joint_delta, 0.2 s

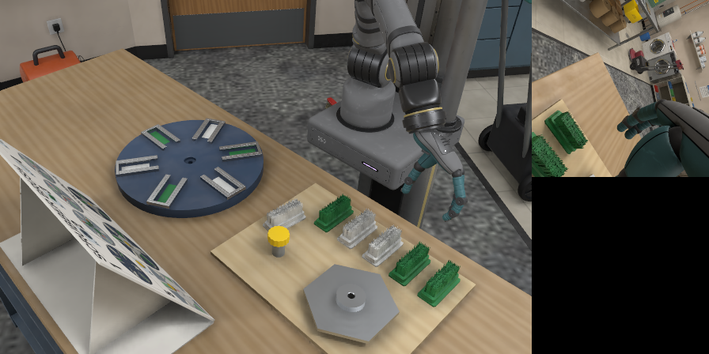R joints -7 20 44 89 -1 37 -50, 418 383 167, 34 -1 -94, 3 100 0, 70, tips 13 -2 105, 18 80 106, 3 81 105. Torso joints 490. Base. Camera 1036 654 726, -53 -56 -63, -73 69 0

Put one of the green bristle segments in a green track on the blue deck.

R492531490571484403487480t500511500i500489500m500488500 B500500500
